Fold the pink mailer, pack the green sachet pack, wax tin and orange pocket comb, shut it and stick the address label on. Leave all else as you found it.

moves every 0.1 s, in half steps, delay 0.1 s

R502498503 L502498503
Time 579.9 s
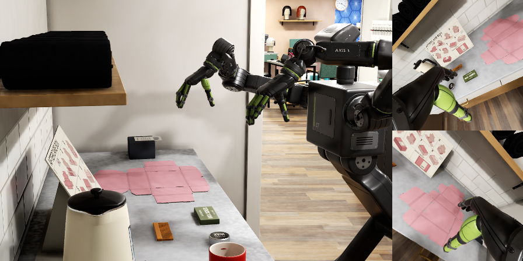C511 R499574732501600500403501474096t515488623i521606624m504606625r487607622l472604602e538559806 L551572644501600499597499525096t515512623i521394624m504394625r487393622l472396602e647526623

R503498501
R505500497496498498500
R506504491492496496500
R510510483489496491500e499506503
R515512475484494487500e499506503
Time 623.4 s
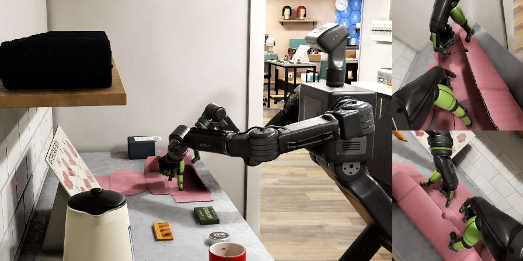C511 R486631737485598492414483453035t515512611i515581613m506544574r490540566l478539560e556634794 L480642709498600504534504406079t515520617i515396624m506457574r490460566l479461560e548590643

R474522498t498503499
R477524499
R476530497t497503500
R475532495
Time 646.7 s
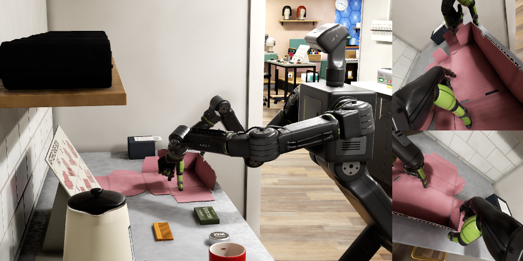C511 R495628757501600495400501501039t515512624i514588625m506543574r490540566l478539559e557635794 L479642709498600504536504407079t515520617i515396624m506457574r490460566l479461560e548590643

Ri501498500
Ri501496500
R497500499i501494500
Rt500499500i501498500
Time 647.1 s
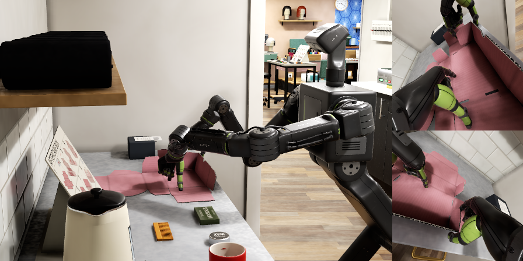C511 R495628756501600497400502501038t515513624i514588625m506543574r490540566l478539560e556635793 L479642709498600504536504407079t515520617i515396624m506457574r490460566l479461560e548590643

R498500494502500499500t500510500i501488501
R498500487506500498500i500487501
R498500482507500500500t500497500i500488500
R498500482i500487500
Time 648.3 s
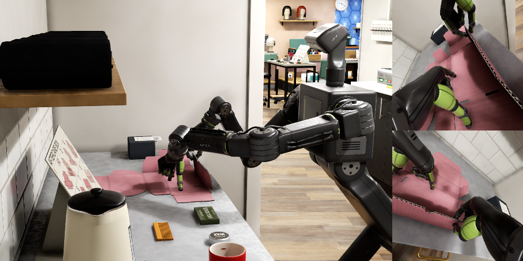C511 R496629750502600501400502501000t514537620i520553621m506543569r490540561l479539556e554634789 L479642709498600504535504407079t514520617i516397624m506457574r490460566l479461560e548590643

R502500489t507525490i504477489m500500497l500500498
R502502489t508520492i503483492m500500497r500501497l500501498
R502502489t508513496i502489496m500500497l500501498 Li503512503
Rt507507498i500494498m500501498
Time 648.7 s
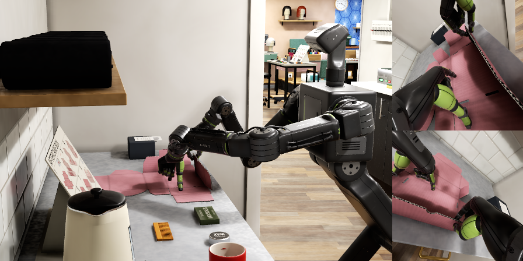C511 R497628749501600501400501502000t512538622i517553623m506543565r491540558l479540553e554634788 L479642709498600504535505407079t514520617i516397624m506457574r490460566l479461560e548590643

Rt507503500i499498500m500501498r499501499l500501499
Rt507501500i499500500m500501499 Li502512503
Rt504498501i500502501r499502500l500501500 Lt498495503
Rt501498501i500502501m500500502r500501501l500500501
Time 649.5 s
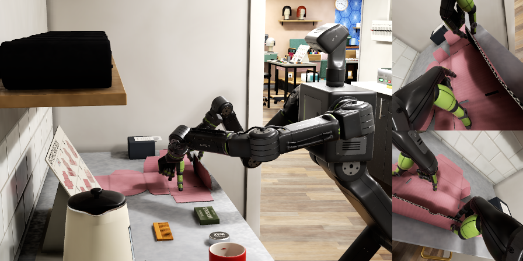C511 R497629748502600500400502501003t517533624i516558625m506544566r490541559l479541553e554635788 L480642709498600504535504406079t513521618i516396624m506457574r490460566l479461560e548590643

Rt499500500m500500503r500500503
Ri499500500m500500503l500500502
Rr500499502
Rm500500502 Lt499495503
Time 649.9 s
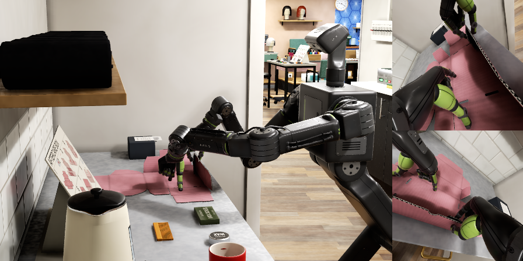C511 R497629748502600500400502501005t516531624i516558625m506544570r490541563l478540557e554635788 L480642709498600504535504406079t513520617i516396624m506457574r490460566l479461560e548590643

Rl501499501 Li501512503
Rr500500501
Rm500500501
Lt500495502
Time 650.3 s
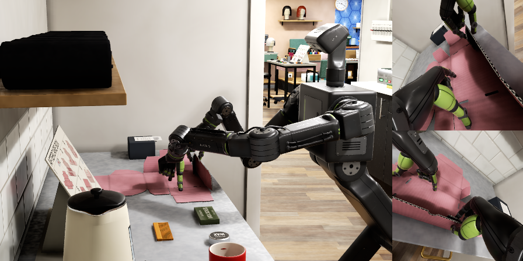C511 R497629748502600500400502501005t516531624i516559626m507544572r490540564l479539558e554635788 L480642709498600504535504406079t513521617i515396624m506457574r490460566l479461560e548590643

Li502512503
hold
Lt500495503
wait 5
Lt501495503
hold
hold
Rt499501500
hold
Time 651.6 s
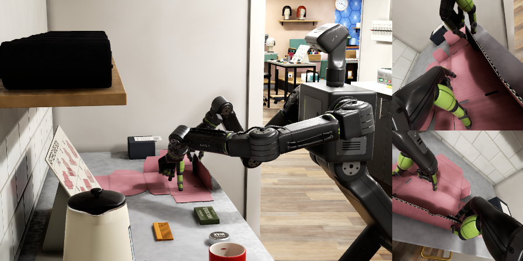C511 R497629748502600500400502501005t516531624i516559626m507544573r490540564l479539558e554635788 L480642709498600504534504406079t513521618i515397624m506457574r490460566l479461560e548590643

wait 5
Lt501495502
hold
hold
hold
Lt501495503
hold
Lt502495503
hold
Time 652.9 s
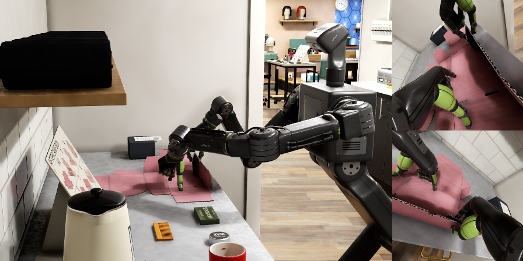C511 R497629748502600500400502501006t515530625i516559626m507544573r490540564l479539558e554635788 L480642709498600504534504406079t514521617i515397624m506457574r490460566l479461560e548590643

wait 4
Rt500502500 Lt502491505i502513504
Rt500501500 Lt501479506i500519498
Rt500499500i500501500 Lt501479507i500516498
Rt500497500i500503500 Lt501480507i500517497
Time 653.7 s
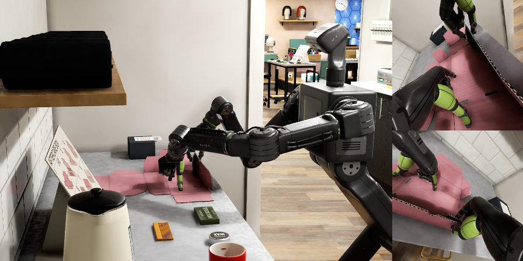C511 R497629748502600500400502501007t515530625i516559626m507544573r490540564l479539558e554635788 L480642709498600503534504406075t513517618i514396621m506457574r490460566l479461560e548590643

Rt500495500i499505500 Lt502480507i501519496
Rt500488499i499515499 Li501520496
Rt500475498i500528498m500500501r500500501l500500501 Lt502480506i501517495
Rt501466498i500537498 Lt503482504i501508496
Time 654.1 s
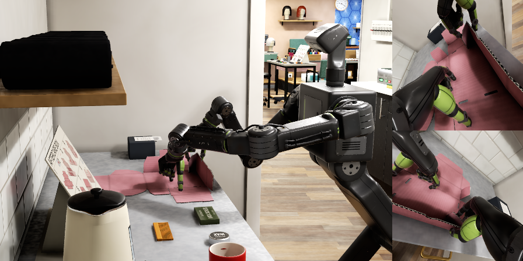C511 R497629748502600500400502501022t515520625i515571625m507544573r490540565l479539558e554635788 L480642708500600499534499406067t513517621i515413616m506457574r490460566l479461560e548589644

Ri501530498r500500501l500500501 Lt502480502i500503497
Rt500485499i500515499 Lt502480500
hold
Lt501480496
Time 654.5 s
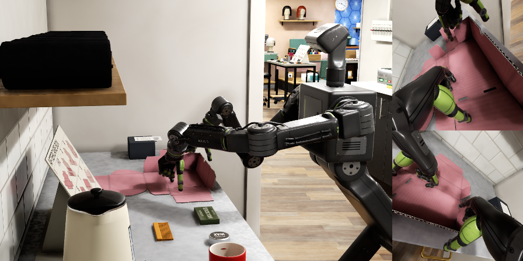C511 R497629748502600501400502501072t515488623i515606623m507544574r490540566l479539559e554635788 L480642707501600494534494406059t514512622i515419613m506457574r490460566l479461560e547587645

Lt501479494
hold
Lt502481493i500501500
Lt503478499i502510498m500500498r500499498l500499498
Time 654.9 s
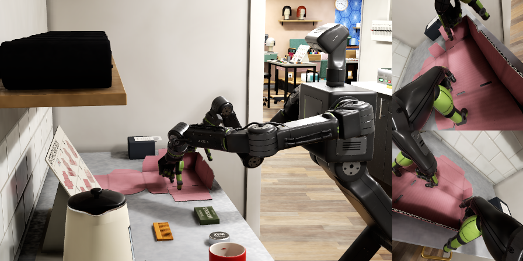C511 R497629748502600501400502501072t515488623i515605624m507544574r490540566l479539559e554635788 L480642707500600495535495406045t513497615i515419613m506457574r490460566l479461560e547588645

Lt502493500i500499500m500500499r500500499l500500499
R499480503499492506500 Lt502495498m500500501r500500501l500500501
R501454502499480513500 Lt502495497m500500501r500500501l500500501
R500450500499470516500 Lt502494496
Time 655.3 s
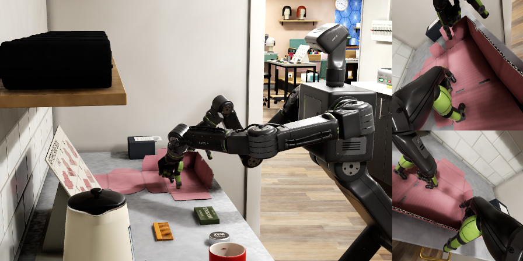C511 R497624748497600500400497493072t515488623i515605624m507544574r490540566l479539559e553633789 L480643707500600498534498406036t514489611i515420611m506457574r490460566l479461559e548589644

R498462497499466513500 Lt502496498
R497476495499466506500 L508510497t502498500i500497502
R493484493501466502500 L512488489502498499500i500496503
R493490490503464501500 L509470482500494500500t501501502i500496503
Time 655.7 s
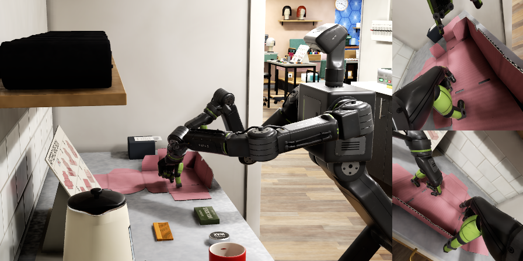C511 R496619747492600498405492471072t515488623i515605624m507544574r490540566l479539559e552632791 L480643707500600500534500406032t516485610i515419611m506457574r490460566l478461559e548590643

R495494489502464499500e492480527 L502456474501490504500t499502501i500499501e506472467
R495496489502464499500e491478530 L495460467503486508500t499502501i500501500
R495498489502464499500e492484517 L487472463502482511500t499502501
R494500487501464497500 L477488460503480512500i500501499
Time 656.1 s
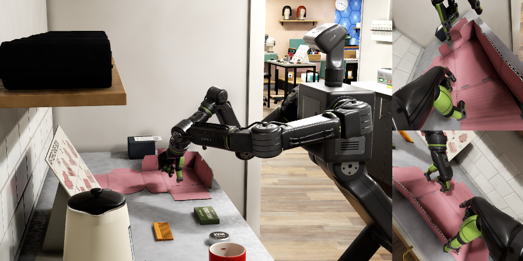C511 R494618745493600498416493446072t515488623i515605624m507544574r490540566l479539559e550628796 L479636701496600501543503410035t515487611i515417613m506457574r490460566l478461559e550585636

R492498488501466497500 L472496459505478514500
R492498488502466499500 L470502460503476515500
R492498488503464498500 L470504460503474515500
R492498488503464498500 L471504461504476517500
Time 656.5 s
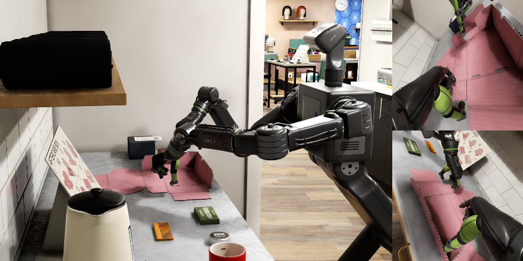C511 R492618742496600498434495425072t515488623i515605624m507544574r490540566l479539559e547625797 L472636692485599501557510418036t515488612i515418612m506457574r490460566l478461559e553585629

R494500487502466499500 L474504462504476517500
R494500487502466499500 L482512474502482511500
R492502488503464498500 L492522491
R492504488502464496500 L498528501
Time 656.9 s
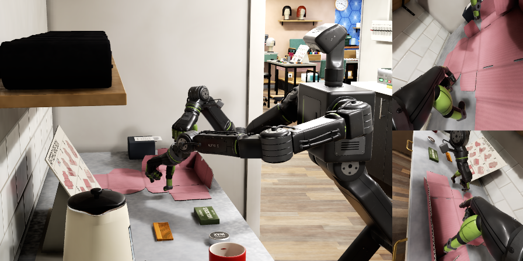C511 R490618739498600499457498410072t515488623i515605624m507544574r490540566l479539559e544621796 L466638686476597501567517428036t515488612i515418612m506457574r490460566l478461559e555586625

R493510490501466497500e485476503 L502526503
R494532492502472499500e495488511 L504518502
R497556495502480499500 L504506502
R499574496502488499500
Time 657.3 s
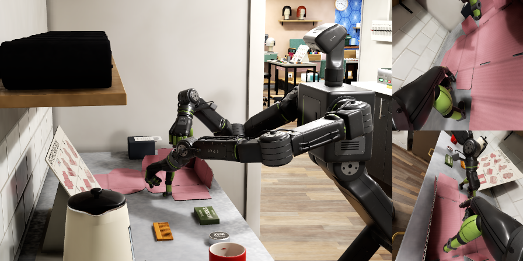C511 R488626737500600500481500402072t515488623i515605624m507544574r490540566l479539559e541618796 L466642686476597501567517428035t514488611i515418612m506457574r490460566l478461559e555589626

R499580498
R500568500
R501546502 Lt501501501
R501532502
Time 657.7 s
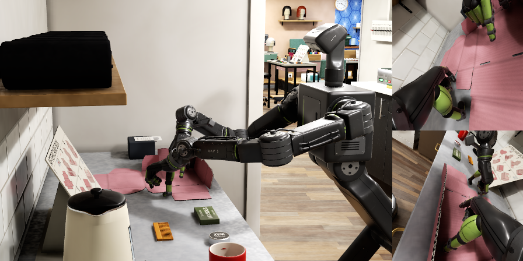C511 R488640737500600500483500402072t515488623i515605624m507544574r490540566l479539559e546624796 L466643686476597501567517428035t514488611i515418612m506457574r490460566l478461559e555589626

R503528501
R503530501 Lt502501501
Ri501500500
hold
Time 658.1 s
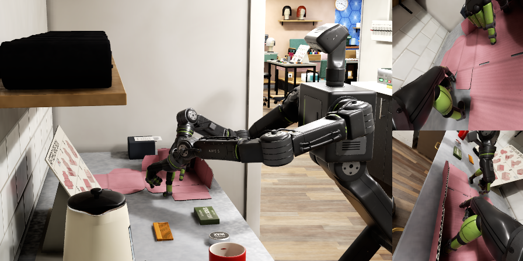C511 R488641737499600500482499402074t515486622i514605624m507544574r490540566l479539559e546624796 L467642686476597501567517428035t514487612i515418612m506457574r490460566l478461559e555589627

Rt500503501 L498504501500500500500
Lt503502501
Rt500505502 L498504508
Ri501502500 L497504517t502502501
L495504521
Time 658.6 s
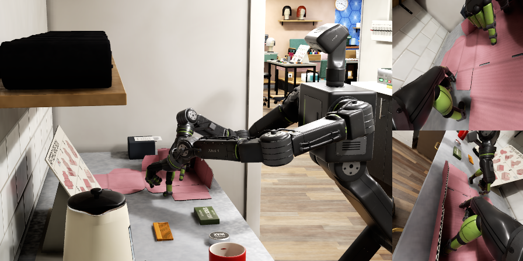C511 R488641736499600500482499402074t515485622i515604624m507544574r490540566l479539559e546624796 L466642687476597501567517428036t515489612i515418612m506457574r490460566l478461559e555589627

Rt501506502 L493504522e491494516
L494504523
Rt501506502 L494504523
L493504522
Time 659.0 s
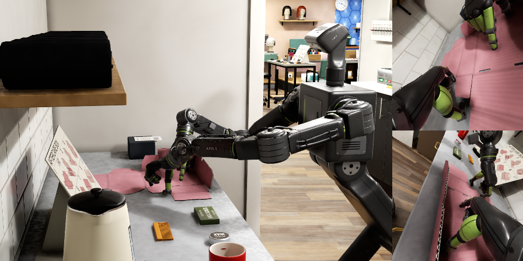C511 R488641737499600500482499402074t515486622i515606623m507544574r490540566l479539559e546624796 L465642692476597501567517428037t515489612i515418612m506457574r490460566l478461559e553588630

Rt500506502i501500500 L494504523500498500500
L496504515t501500500
Rt500507502 L498504511t502498500
hold
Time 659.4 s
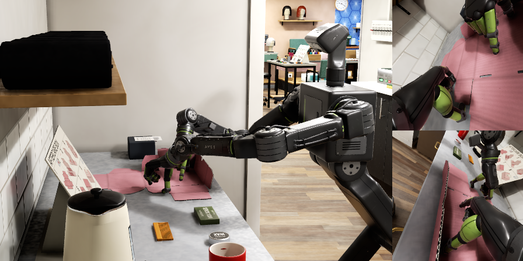C511 R488641737499600500482500402074t515486622i515606623m507544574r490540566l479539559e546624796 L464642694476597500568517429038t514491612i515418612m506457574r490460566l478461559e552588633

Rt501508502 Lt503497499
Lt503496499
Ri502499500
Rt501509503 Lt503495499
Ri502497501
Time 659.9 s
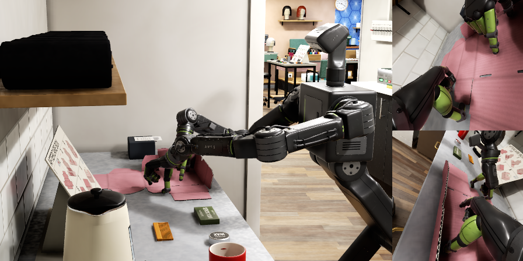C511 R488641737499600500482500402074t515486622i515606623m507544574r490540566l479539559e546624796 L464642694476597500568517428038t514490612i515418612m506457574r490460566l478461559e552588633

Rt501510503i502495502
Ri502493503 Lt503495498
Rt501510503i502491503
Rt501511503i502489503 Lt504494498
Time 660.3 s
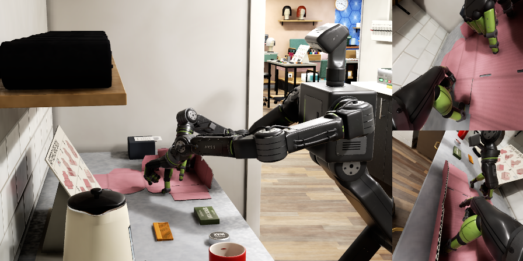C511 R488641737499600500482499402074t515486622i515606623m507544574r490540566l479539559e546624796 L464642694476597500568516428037t514489612i515418612m506457574r490460566l478461559e552588633

Ri502488503
Ri501487503
Rt500513504i501486504 L498502511
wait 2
Rt500514504i502487503
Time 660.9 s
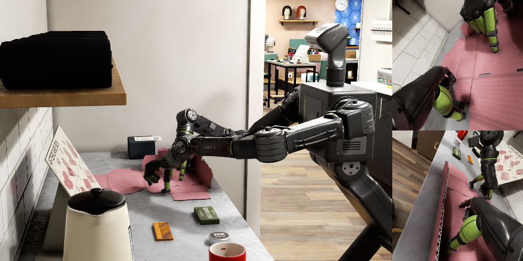C511 R488641736498600499482499402074t515485622i515604624m507544574r490540566l479539559e547624796 L464642694476597500568517428036t515489611i515418612m506457574r490460566l478461559e552588633

Rt501515504 L497502514t503494499
L497500514
Rt501516504 L499494516503504501500
Ri503487503 L499486516503506501500
Rt501517504 L500478517501506502500t504494499
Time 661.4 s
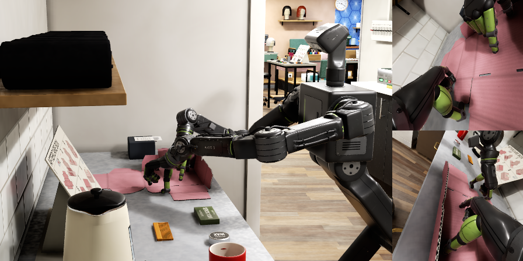C511 R488641736498600499482499402074t515485622i515604624m507544574r490540566l479539559e547624796 L464642694476597500567517428036t514489612i515418612m506457574r490460566l478461559e552589633

L499470520501506502500
Rt500518505 L500464524502510499500
L500462532502512499500t505493499
Rt500519505 L498462540503512501500
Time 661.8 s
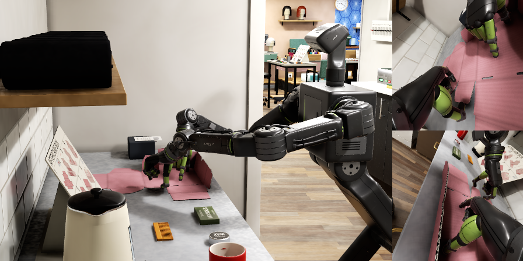C511 R488641736498600499482499402074t515485622i515604624m507544574r490540566l479539559e547624796 L464637696476597501563517424037t514489612i515418612m506457574r490460566l478461559e551587634

L498468547500514500500
Rt500519505 L497478553500514500500
L496486551502514499500t504494500
Rt500519505 L496498551502514499500
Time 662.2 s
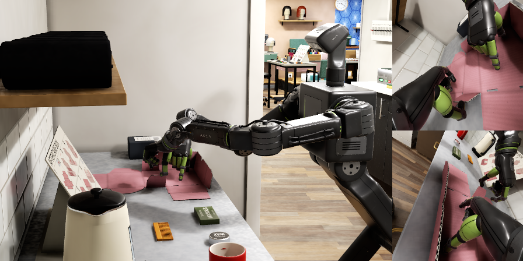C511 R488641737498600499482499402073t515487622i515605624m507544574r490540566l479539559e547624796 L464629703476597504555517418034t516487610i515418612m506457574r490460566l478461559e549584639

L495504549500514500500t503498501
L496504547501514502500t501500501
L496510544501514502500t499502501
Rt499519504 L497520538500514500500
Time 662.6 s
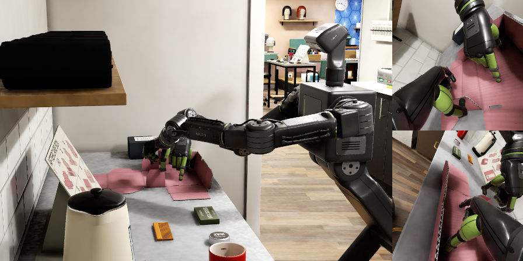C511 R488641737499600500482499402072t516487623i516605623m507544574r490540566l479539559e546624796 L463630715477597507544517412031t519484612i515418612m506457574r490460566l478461559e546586652

L496528534500514500500t498502500
L498534528500514500500t498502500e499506544
L499536520500514500500t498503500
R506530501501498497500 L500522510t498503500
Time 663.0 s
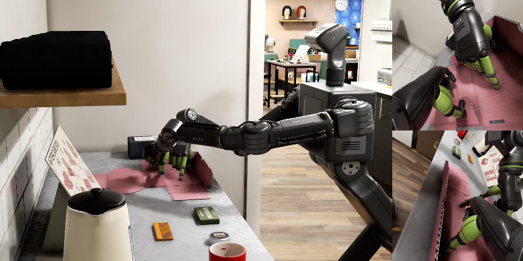C511 R488641737499600500482500402072t516487623i516605623m507544574r490540566l479539559e546624796 L462636722478597509534517408034t516486612i515418612m506457574r490460566l478461559e545589662

L500506500
L498472487502492499500
L499444477503484498500
L503434469502480496500
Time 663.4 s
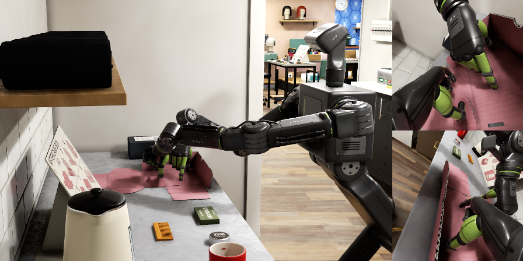C511 R488641737499600500482500402072t516487623i516605623m507544574r490540566l479539559e546624796 L462636722479597510535517408036t515488612i515418612m506457574r490460566l478461559e545588661

L508438463501480494500
L524458447503480493500
L544482429506480491500e525478395
R506530501t499520504 L554494420507480493500
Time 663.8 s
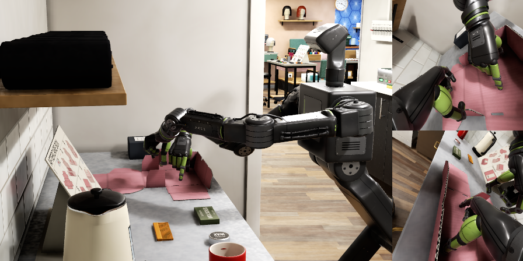C511 R488641737499600500482500402072t516487623i516605623m507544574r490540566l479539559e546624796 L465624714480598508549517414036t515489612i515418612m506457574r490460566l478461559e546581646

Rt498520504 L557498420507482493500
L558502422506482491500
L556502423506482491500
Ri502486504 L556512426504486492500e553494425
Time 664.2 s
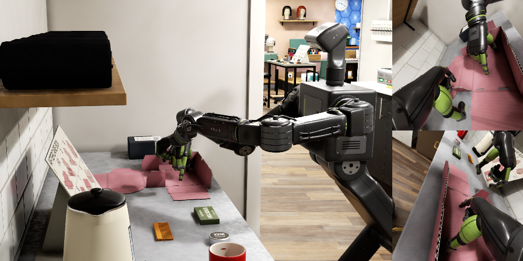C511 R488641737499600500482500402072t515487623i515605623m507544574r490540566l479539559e547624796 L477623696484598511562518424036t515489612i515418612m506457574r490460566l478461559e556579623

L554528430504488492500
L550544435
L543556442501498497500
L534560455
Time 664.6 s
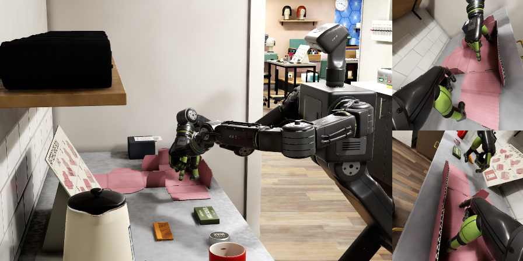C511 R488641737498600500482500402072t515487623i515605624m507544574r490540566l479539559e546624796 L491630679487598512570518431036t515489612i515418612m506457574r490460566l478461559e571582605

Rt499521504 L524554471
L511544488
Rt499520504 L503534501
L498518504
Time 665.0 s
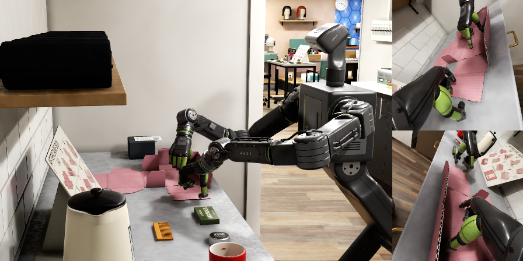C511 R488641737498600500482500402072t515487623i515605624m507544574r490540566l479539559e546624796 L496640673487598512570518431036t515489612i515418612m506457574r490460566l478461559e575586603

Rt498519504
Rt498518504 Lt501500500
hold
Rt498517504
L498502501t501500501
Rt499517504
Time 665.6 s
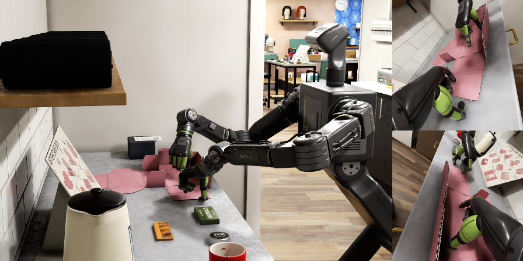C511 R488641737498600499481499402072t515487623i515604624m507544574r490540566l479539559e547624796 L496642674488598512570517430036t515488611i515418612m506457574r490460566l478461559e575587603

hold
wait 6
L495504511
L492504520e487494509
L491504523
